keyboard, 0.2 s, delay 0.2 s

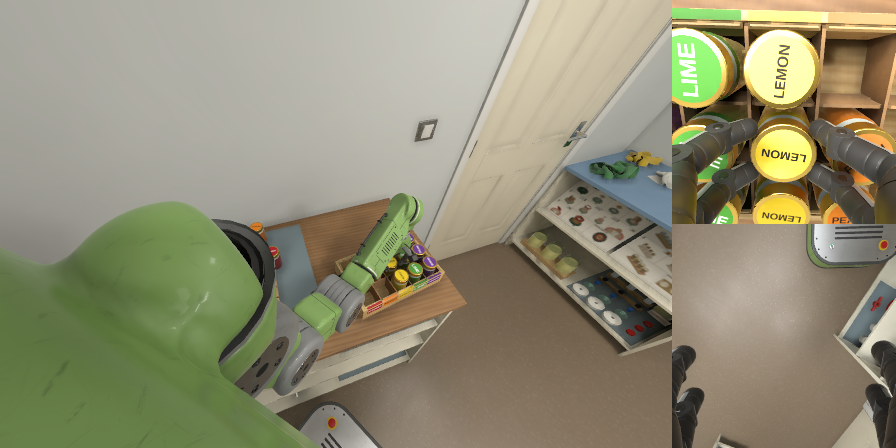R 506 603 -70, 0 100 0, -74 0 67, 126, tips 18 -74 147, 18 74 147, -18 74 147, -18 -74 147. L 188 709 479, 0 100 0, -90 0 -43, 38, tips 19 26 147, 18 -27 147, -18 -27 146, -18 26 146. Base. Head 42 47. Camera 1668, 0 73 68, 100 0 0

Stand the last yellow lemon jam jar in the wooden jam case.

L> a10 r23 w4 z5 thumb 0 4 0 index 0 -3 0 middle 0 -3 0 ring 0 4 0
